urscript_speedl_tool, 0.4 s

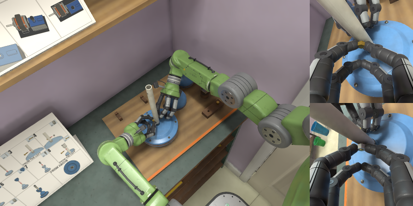R -64 818 494, -35 56 -75, -49 57 66, 9, tips 18 -12 146, 18 13 146, -18 6 144, -18 -7 144. L -125 825 465, 50 49 71, 53 48 -70, 6, tips 18 10 146, 18 -12 146, -18 -4 145, -18 5 144. Base. Camera 1786, -10 82 57, 99 12 0

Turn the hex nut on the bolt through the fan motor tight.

speedl(in_tool([0.000, 0.000, 0.000, 0.00, 0.00, 0.00]), a=5) # right
rq_move(226) # right
set_thumb([0.000, -0.012, 0.001]) # right
set_index([0.000, 0.016, 0.004]) # right
set_middle([0.000, 0.012, 0.002]) # right
set_ring([0.000, -0.012, 0.002]) # right
speedl(in_tool([0.000, 0.000, 0.000, 0.00, 0.00, 0.00]), a=5) # left
rq_move(255) # left
set_thumb([0.000, 0.000, 0.000]) # left
set_index([0.000, 0.000, 0.000]) # left
set_middle([0.000, 0.000, 0.000]) # left
set_ring([0.000, 0.000, 0.000]) # left
set_base([0.000, 0.000, 0.000])
